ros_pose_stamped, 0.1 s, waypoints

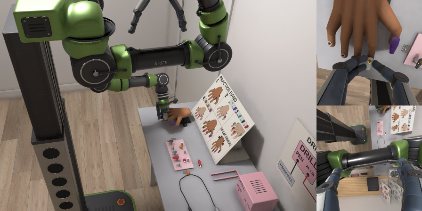R 277 -198 1628, 0 0 -100, 100 0 0, 126, tips 0 -75 146, 12 74 147, -12 74 147. L 424 236 849, -1 5 -100, 12 -99 -5, 9, tips 0 14 145, 12 -12 147, -12 -12 146. Base. Camera 88 -982 2021, 19 74 -65, 98 -22 3
right_pose: {position: {x: 0.2767, y: -0.1976, z: 1.6278}, orientation: {x: -0.707, y: -0.707, z: 0.001, w: 0.001}}
right_gripper: {position: 0.1261}
right_thumb: {thumb_x: 0.0000, thumb_y: -0.0748, thumb_z: 0.1456}
right_index: {index_x: 0.0115, index_y: 0.0736, index_z: 0.1467}
right_middle: {middle_x: -0.0115, middle_y: 0.0736, middle_z: 0.1467}
left_pose: {position: {x: 0.4240, y: 0.2364, z: 0.8495}, orientation: {x: -0.998, y: -0.059, z: 0.003, w: 0.027}}
left_gripper: {position: 0.0089}
left_thumb: {thumb_x: 0.0000, thumb_y: 0.0139, thumb_z: 0.1448}
left_index: {index_x: 0.0115, index_y: -0.0118, index_z: 0.1467}
left_middle: {middle_x: -0.0115, middle_y: -0.0124, middle_z: 0.1464}
base: {forward: 0.0000, left: 0.0000, turn_left: 0.000}

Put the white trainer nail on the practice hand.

right_pose: {position: {x: 0.2764, y: -0.1977, z: 1.6279}, orientation: {x: -0.707, y: -0.707, z: 0.001, w: 0.000}}
left_pose: {position: {x: 0.4236, y: 0.2367, z: 0.8485}, orientation: {x: -0.998, y: -0.059, z: 0.003, w: 0.027}}
left_gripper: {position: 0.0000}
left_thumb: {thumb_x: 0.0000, thumb_y: 0.0098, thumb_z: 0.1433}
left_index: {index_x: 0.0115, index_y: -0.0065, index_z: 0.1448}
left_middle: {middle_x: -0.0115, middle_y: -0.0079, middle_z: 0.1447}
base: {forward: 0.0000, left: -0.0001, turn_left: -0.001}
